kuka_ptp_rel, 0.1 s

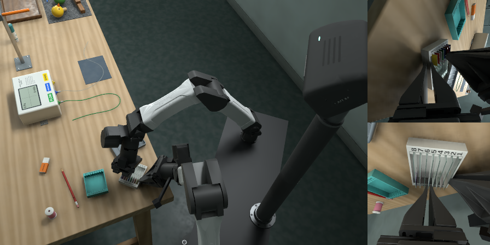R joints 34 40 82 40 66 -50, 436 1 41, 1 49 -87, -100 4 1, 4. L joints 61 37 117 -10 133 -46, 388 0 20, 81 -5 -59, 59 -2 81, 8. Camera 139 484 1117, 14 -58 -81, -95 -31 6

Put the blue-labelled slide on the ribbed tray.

R: PTP_REL {A1 0.00, A2 0.21, A3 0.00, A4 0.00, A5 0.02, A6 0.00}
R: GRIP(4.4)
L: GRIP(7.9)
